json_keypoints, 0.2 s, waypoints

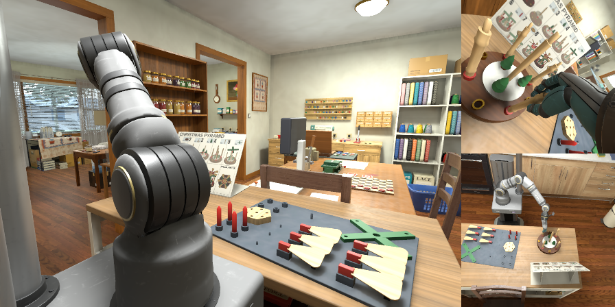R 413 397 978, 2 -4 -100, 100 -3 2, 12, tips 13 26 105, 20 53 105, 5 50 105. Base. Camera -148 -237 1190, 84 53 -16, 53 -85 0
{"arm": {"points": [411.3, 401.3, 1097.4, 397.3, 397.3, 977.2, 429.6, 396.5, 977.8], "thumb": [12.6, 26.4, 104.8], "index": [20.2, 53.0, 105.1], "middle": [4.8, 49.7, 104.9]}, "base": [0.0, 0.0, 0.000]}

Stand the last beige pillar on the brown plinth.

{"arm": {"points": [411.3, 401.3, 1097.6, 391.9, 397.5, 977.3, 435.1, 396.4, 978.1], "thumb": [12.6, 19.4, 104.8], "index": [20.2, 60.0, 105.1], "middle": [4.8, 58.7, 104.9]}}
